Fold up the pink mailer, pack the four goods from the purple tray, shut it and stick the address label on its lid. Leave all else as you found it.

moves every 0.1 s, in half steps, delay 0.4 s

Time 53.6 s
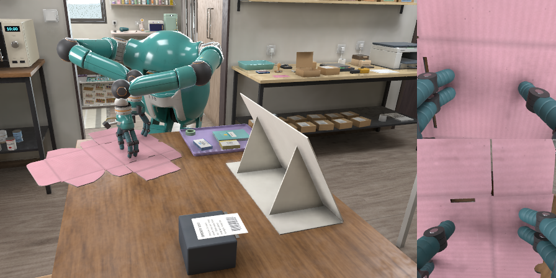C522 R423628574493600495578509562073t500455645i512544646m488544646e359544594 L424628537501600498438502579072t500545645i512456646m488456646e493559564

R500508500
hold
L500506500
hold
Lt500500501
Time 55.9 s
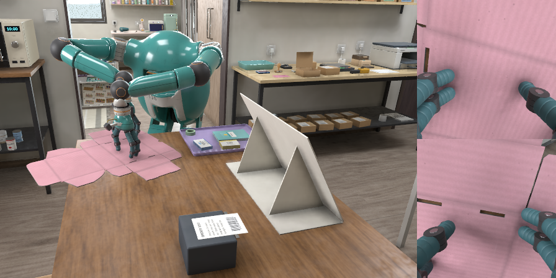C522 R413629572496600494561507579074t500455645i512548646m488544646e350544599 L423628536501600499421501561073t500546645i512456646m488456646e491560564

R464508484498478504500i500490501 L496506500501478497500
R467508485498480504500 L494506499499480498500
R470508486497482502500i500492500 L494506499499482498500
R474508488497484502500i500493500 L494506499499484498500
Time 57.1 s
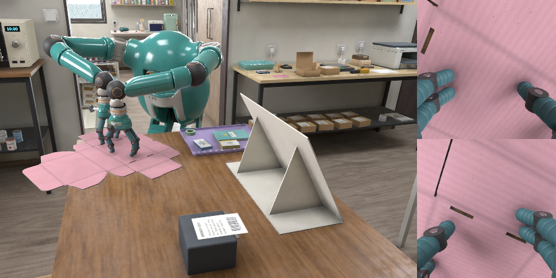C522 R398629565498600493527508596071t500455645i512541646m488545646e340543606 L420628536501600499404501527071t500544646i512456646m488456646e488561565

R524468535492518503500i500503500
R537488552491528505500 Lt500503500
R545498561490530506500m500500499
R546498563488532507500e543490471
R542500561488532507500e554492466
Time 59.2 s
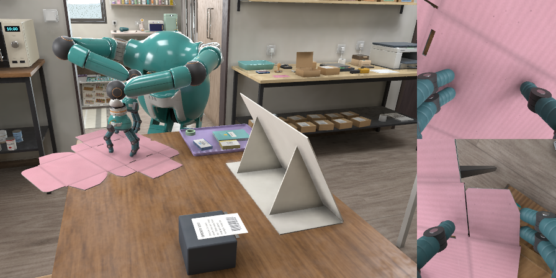C522 R409629589482596477561529574074t500455645i512545647m488546646e352542597 L420628535501600499404501527075t500548645i512456646m488456646e488560565

R462500477498478501500 Lt500497501
R465500477498480501500
R466500476500482500500m500497500
R468500475500482500500i500497500m500496500
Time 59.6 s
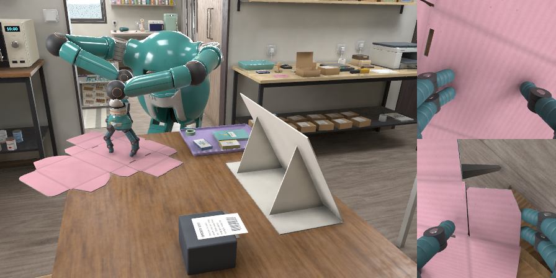C522 R402630586485596476551529581074t500455645i512546646m488546646e343539604 L420628535501600499404501527074t500547645i512456646m488456646e488559565

R472500477500484500500i500497501
R478500480499488498500i500496501 Lt500498500
R483500484499490498500m500496501
R489500490498494501500
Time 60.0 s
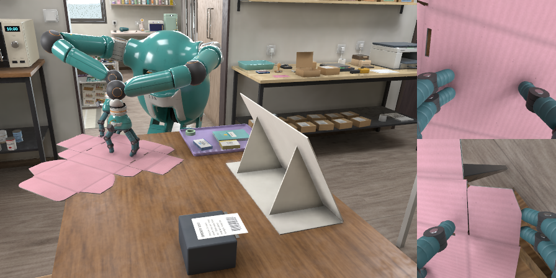C522 R393629581489596473536529589074t500455645i512546646m488546646e336538610 L420628535501600499404501527073t500546646i512456646m488456646e488559565

Lt500499500
hold
Rm500497500
R501498502t500503496i500499500m500499500
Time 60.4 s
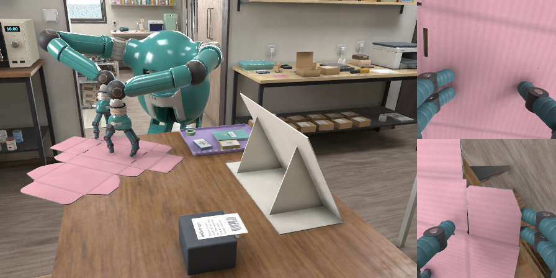C522 R388629577492596472527529592073t500455645i512544647m488545647e331537615 L420628535501600499404501527072t500545646i512456646m488456646e488559565

R506488510t500508491i500500499m500500499
R509472518t500512485m500501499e501478506 Lt500500501
R510448513t500511488i500501500e500464512 Lt500500501
R515434502t500510497i500494499m500493499e508458509 Lt500500501
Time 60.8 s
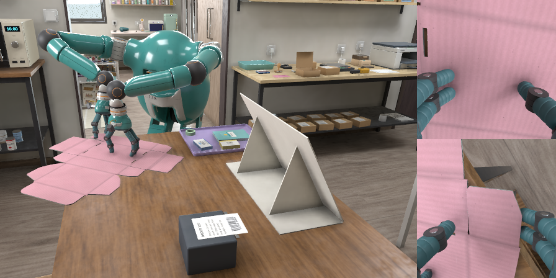C522 R388629577492596472526530592072t500455645i512543647m488544647e331537615 L420628535501600499404501527072t500545646i512456646m488456646e488559565

R543450490504504500500t500495505i500497496m500496496 Lt500500499
R572478484506506499500t500499500i500489484m500489484 L501506502t500500499
R587492477503506498500t500501495i500491485m500491485
R590498478503506498500t500504495i500493491m500493491e579498437
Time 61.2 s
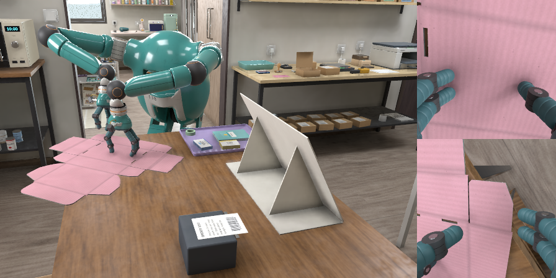C522 R390621579492595471526530592059t500468631i512543646m488544646e331533617 L420628535501600499404501527072t500545646i512456646m488456646e488559565

R588500479504508500500t500507500i500497502m500496502 Lt500501500
R588500479503508501500t500493506i500499499m500499499
R588500479502506499500t500495501i500499498m500499498 Lt500501501
R583498479503506498500t500498497e573504466
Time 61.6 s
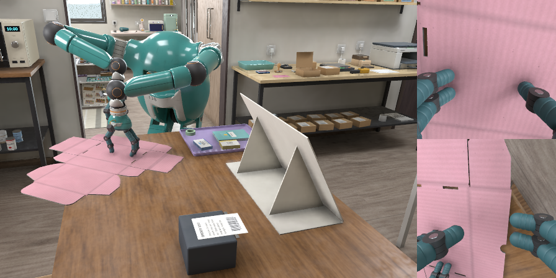C522 R405616575492596474530527592045t500469631i512531632m488531632e342529608 L420628536501600499404501527072t500545645i512456646m488456646e488560565

R550500486t500506494i500498498m500498498
R516500495t500514493i500492496m500492496
R500500500499500498500t500501499i500499499m500499499
Rt500497501i500502501m500502501
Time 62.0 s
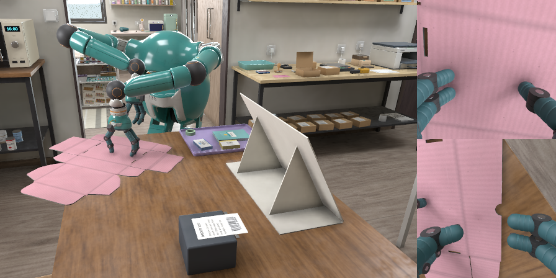C522 R425616571491597477535525590046t500466633i512529631m488529631e360530597 L420628535501600499404501527072t500545645i512456646m488456646e488559565

R501506497 L500504500
R509532492 L498494497501504497500
R517558485 L494484490501508497500
R517564485 L487486480499514498500
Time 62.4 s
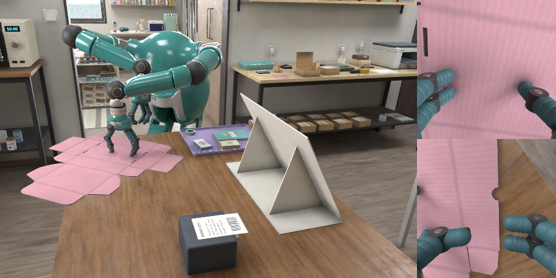C522 R429616570491597478536524590034t500475628i512525629m488525629e366531594 L420628535501600499404501527072t500545646i512456646m488456646e488560565

R514556489 L486500473499516498500
R507544493 L490518480500512500500
R502532496 L496526493
R499516498 L500520500
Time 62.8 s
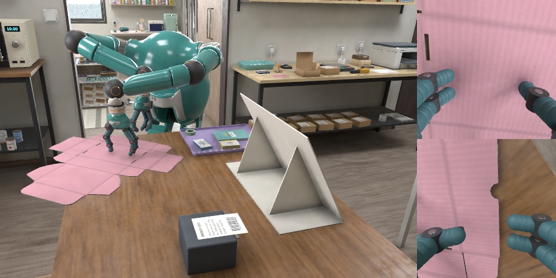C522 R431624567491597478536524590042t500470629i512529631m488529631e369535592 L419626534502600499405502531073t500546646i512456646m488456646e486559565

hold
hold
Ri500501500
Lt500501500
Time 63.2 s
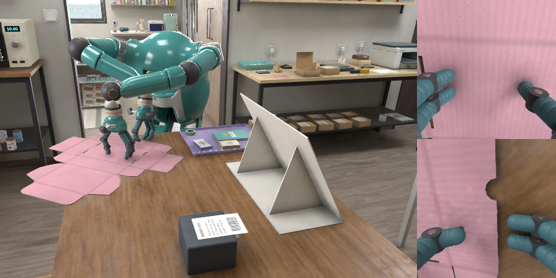C522 R433632566491597478536524590042t500470629i512529631m488529631e372542590 L417628531501600499407501538072t500545646i512456646m488456646e482560566

Rm500501500
L502518499
R499504491 L502526499
R498504482 L503534501m500499501
R500504477e506498499 L503536501
R500504477 Li500500501m500500501
R500504477i500501501
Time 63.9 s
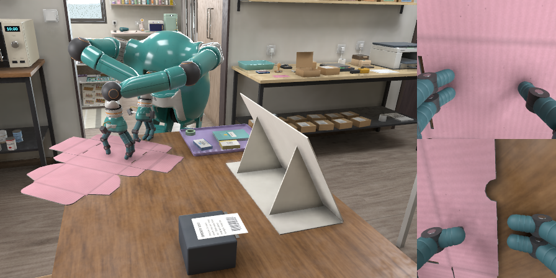C522 R433633566491597478536524590042t500470629i512529630m488529631e372543590 L417628531501600499407501538072t500545645i512456646m488456646e482560566

R501506478
R500506481 Lt500502501
R499506484497502499500i500498501 Lm500501501
Ri500497501m500496501
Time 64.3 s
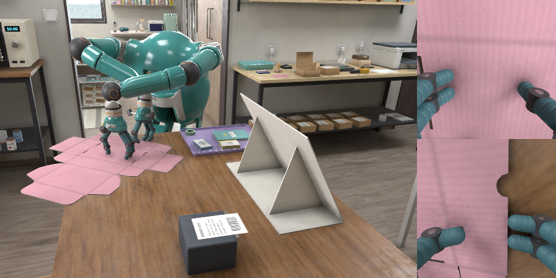C522 R432633563491597478536524590043t500470629i512529630m488529630e373543590 L417628531501600499407501538072t500545645i512455646m488455646e482561566

Ri500496501 Lt500503502i500501501
Ri500495501m500495501 Lm500501502
R499508484i500494501m500494500
R498504482m500493500 Lt500504501
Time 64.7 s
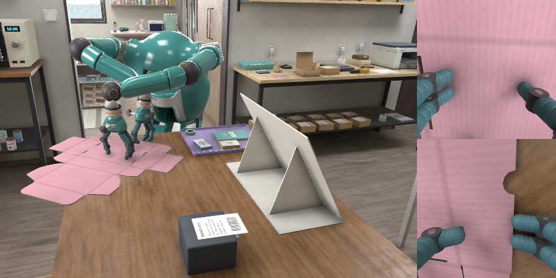C522 R432633562491597479536523590046t500470629i512533630m488533630e373543590 L417628531501600499407501538072t500544645i512455646m488455646e482561566

R495484477i500493500 Lm500501501
R494462471m500492500 Li500501500
R490450464i500491498m500490498
R486452459i500489497m500489497 Lt500499500i500502500m500502500
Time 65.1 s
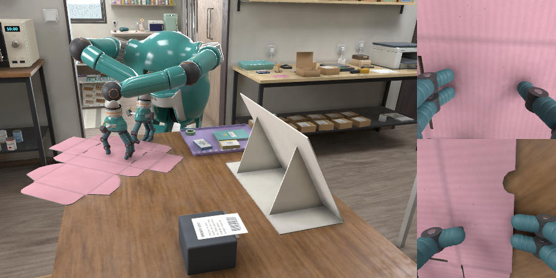C522 R433632562491597479536523590046t500470629i512532631m488532631e373543590 L417628531500600499407501538072t500545646i512456647m488455647e482561566

R486468462i500487496m500487496 Lt500494500i500505500m500505500
R493486485i500495498m500495498 Lt500490499i500507499m500508499
R503476517497500502500i500502500m500503500 Lt500492500i500507500m500507500
R502466541492500503500i500505501m500505501 Lt500494500i500505500m500505500
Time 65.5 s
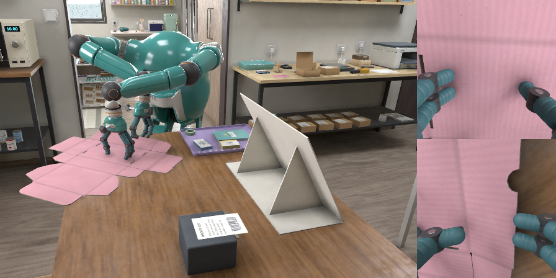C522 R432625559491597479536523590048t500470629i512535633m488534633e372540591 L417628530500600498408501538073t500546646i512456647m488456647e482560566

R476490552492500503500e476468515 Lt500495500i500503500m500504500
R448522556493500504500 Lt500496501m500503501
R431538556495500503500 Lt500497501i500502501m500502501
R432542554495500503500m500501500 Lt500498501i500501501
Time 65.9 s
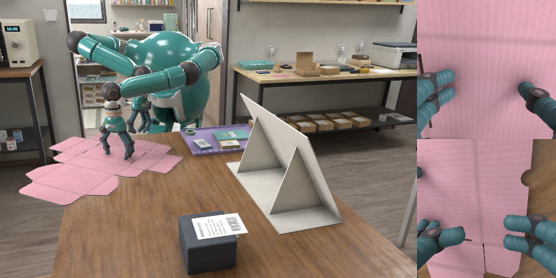C522 R431619558490597476536526589039t500470629i512526630m488526630e370536592 L417628530500600499408501538072t500545645i512456646m488456646e482560566

R444552539500500500500
R459558518504500500500 Lm500501501
R474542495506500499500 Lt500499501
R484516477507500496500e485502507
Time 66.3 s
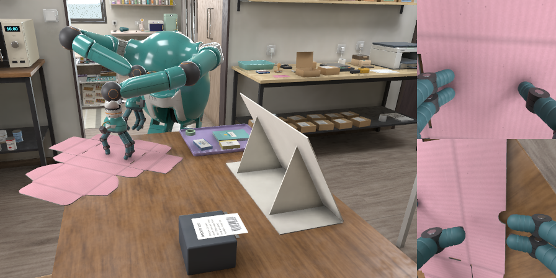C522 R420623570488595470536532588042t500470629i512529631m488528631e362533595 L417628530500600499408501538072t500545645i512456646m488456646e482561566

R488504472508500497500 L507536503
R490504473506500499500
R495502480503500498500
hold
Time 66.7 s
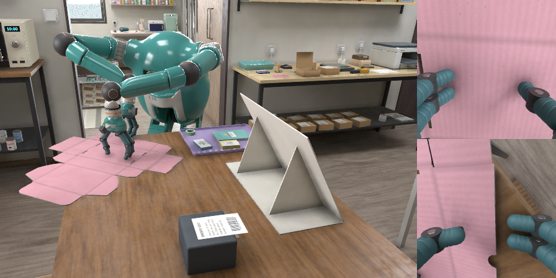C522 R412632574489595472536531588042t500470629i512529631m488529631e354539597 L417628530500600499408501538072t500545645i512456646m488455646e482561566

Rm500498500
hold
R500502496i500496499m500497499 Lt500499500
R504500510m500496499
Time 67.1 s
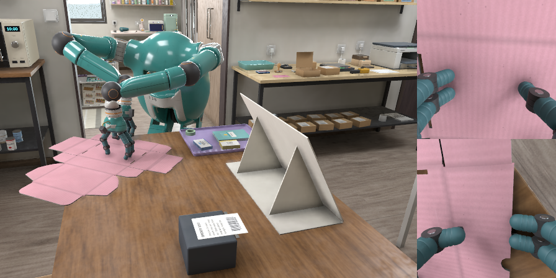C522 R410632570491597476536526590045t500470629i512531631m488531631e353538598 L417628530500600498408501538072t500545645i512456646m488456646e482561566

R514498522i500496499
R533498512i500498500m500498500
R551500495503500501500i500500501m500500501
R557500481e554500476
R558502476502500499500i500501500m500501500
R560502472
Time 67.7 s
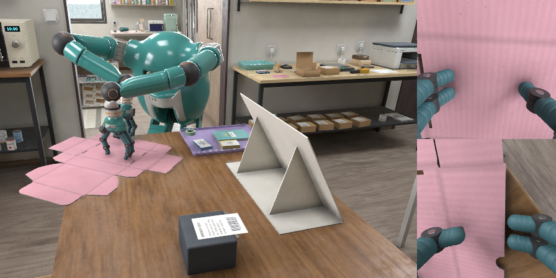C522 R412632573491597476536526589042t500470629i512528630m488528630e353538598 L417628530501600499408501538072t500545645i512456646m488456646e482561566

R557504474502500499500
R546508476
R533516482
R518512487
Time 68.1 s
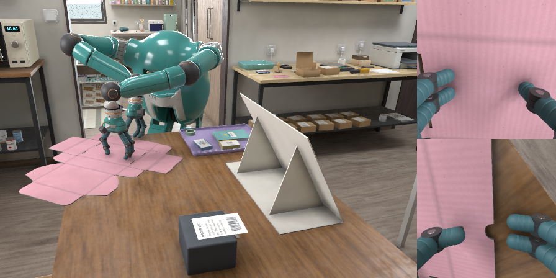C522 R422631571490597477536525590042t500470629i512528631m488528631e364539593 L417628530501600498408501538072t500545645i512456646m488456646e481560567

hold
Rm500501501
Ri500502501
hold
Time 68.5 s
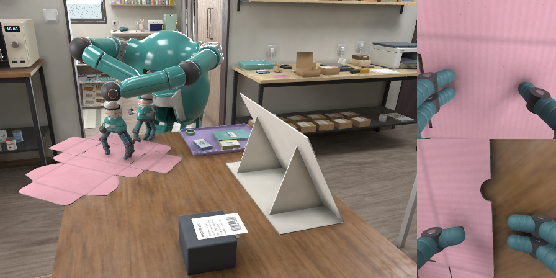C522 R434633566491597477536525590042t500470629i512528630m488528630e374543590 L417628530501600498408501538072t500545645i512456646m488456646e481560567

R495506489i500502502m500502502 L507540503
R493506481500502500500 L507542503
R491506477i500502502
R490506476500502500500
R489506474
